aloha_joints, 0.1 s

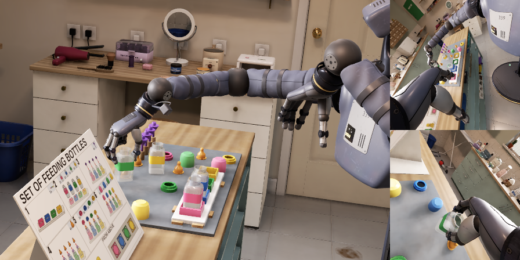R joints 77 49 -76 78 66 -58 24, 684 -303 99, 0 -1 -100, 99 14 0, 43, tips 15 17 124, 24 75 125, 6 74 125, -10 40 60, -21 40 55. L joints 95 64 -55 115 127 -90 -21, 371 200 342, 0 0 -100, -9 100 0, 96, tips 15 12 123, 21 -106 124, 4 -106 125, -13 -107 122, -28 -104 102. Torso joints 660. Camera 1022 1429 784, -29 -91 -32, -96 28 7
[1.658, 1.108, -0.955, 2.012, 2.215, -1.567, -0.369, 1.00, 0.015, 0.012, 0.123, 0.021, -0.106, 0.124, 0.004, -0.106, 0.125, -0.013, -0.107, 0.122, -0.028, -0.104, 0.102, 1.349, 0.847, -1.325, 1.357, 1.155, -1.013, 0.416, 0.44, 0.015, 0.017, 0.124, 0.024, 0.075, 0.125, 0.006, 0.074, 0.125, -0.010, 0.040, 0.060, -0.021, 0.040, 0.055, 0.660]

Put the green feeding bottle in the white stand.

[1.660, 1.107, -0.954, 2.011, 2.215, -1.568, -0.367, 1.00, 0.015, 0.012, 0.123, 0.021, -0.106, 0.124, 0.004, -0.106, 0.125, -0.013, -0.107, 0.122, -0.028, -0.104, 0.102, 1.367, 0.948, -1.329, 1.516, 1.269, -1.014, 0.290, 0.29, 0.016, 0.039, 0.119, 0.023, 0.063, 0.123, 0.006, 0.063, 0.122, -0.010, 0.041, 0.058, -0.021, 0.040, 0.054, 0.660]
